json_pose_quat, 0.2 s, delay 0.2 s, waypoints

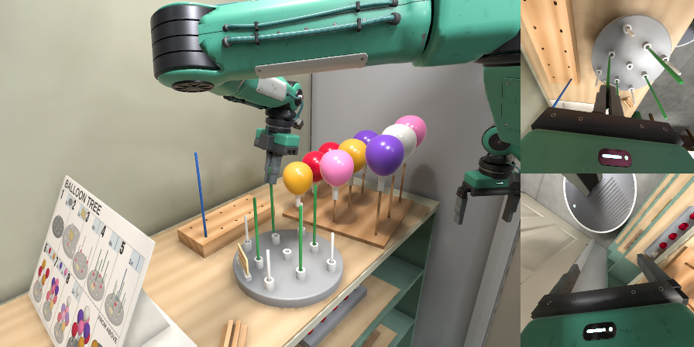R 203 -99 121, 0 0 -100, 50 87 0, 110. L 515 326 229, -5 24 -97, -98 -20 0, 6. Base. Camera -136 722 569, 80 -45 -39, -51 -86 -5
{"right": {"position": [0.203, -0.099, 0.121], "rotation": [0.001, 0.259, 0.966, -0.001], "gripper": 0.110}, "left": {"position": [0.515, 0.326, 0.229], "rotation": [0.079, -0.767, 0.629, 0.098], "gripper": 0.006}, "base": [0.000, 0.000, 0.000]}

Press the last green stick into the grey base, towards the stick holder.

{"right": {"position": [0.202, -0.099, 0.122]}, "left": {"position": [0.511, 0.322, 0.228], "rotation": [0.078, -0.767, 0.629, 0.098], "gripper": 0.000}, "base": [0.000, 0.000, -0.001]}
